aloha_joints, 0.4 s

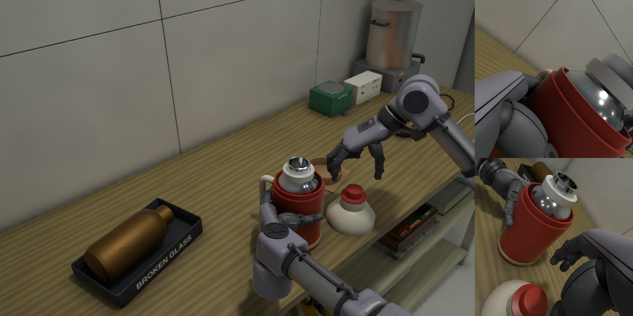R joints 32 16 97 35 -96 -25, 594 -302 921, 0 0 -100, 83 56 0, 82, tips 15 -2 124, 25 95 126, 5 95 125, -11 40 66, -27 38 60. L joints 45 -19 39 70 -45 -4, 664 -168 885, -11 -98 -17, -99 12 0, 96, tips 15 13 122, 26 -109 120, 5 -108 124, -16 -110 119, -40 -103 102. Torso joints 404. Base. Camera 297 439 1484, 55 -62 -56, -76 -64 -4
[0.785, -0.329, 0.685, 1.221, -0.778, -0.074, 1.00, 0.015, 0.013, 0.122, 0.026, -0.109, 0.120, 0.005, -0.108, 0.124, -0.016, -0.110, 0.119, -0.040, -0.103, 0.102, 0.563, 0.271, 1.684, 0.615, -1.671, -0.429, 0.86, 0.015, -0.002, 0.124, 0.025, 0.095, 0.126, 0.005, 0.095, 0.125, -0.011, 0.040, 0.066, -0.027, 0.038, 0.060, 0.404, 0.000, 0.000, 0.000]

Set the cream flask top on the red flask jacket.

[0.788, -0.328, 0.679, 1.221, -0.777, -0.072, 0.96, 0.016, -0.026, 0.124, 0.026, -0.093, 0.125, 0.005, -0.091, 0.126, -0.017, -0.106, 0.120, -0.040, -0.101, 0.103, 0.555, 0.277, 1.672, 0.626, -1.656, -0.444, 0.86, 0.015, -0.002, 0.124, 0.025, 0.095, 0.125, 0.005, 0.096, 0.125, -0.012, 0.041, 0.065, -0.027, 0.038, 0.059, 0.404, 0.000, 0.000, 0.000]
